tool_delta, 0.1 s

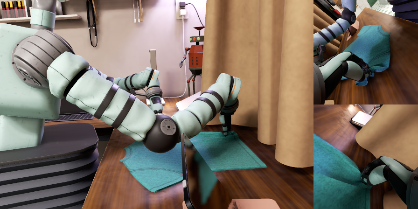R 223 305 874, 0 100 -1, 34 1 94, 0, tips 12 38 102, 19 47 105, 4 47 104. L -17 290 949, 0 100 0, -31 0 95, 0, tips 14 -36 102, 17 -47 105, 3 -43 103. Base. Camera 1074, -1 21 98, 100 6 0

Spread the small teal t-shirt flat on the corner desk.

R499497496500500500500t504524487i497480490m500491496 L503494488500500500500t503474485i500520490m501507497 B500500500
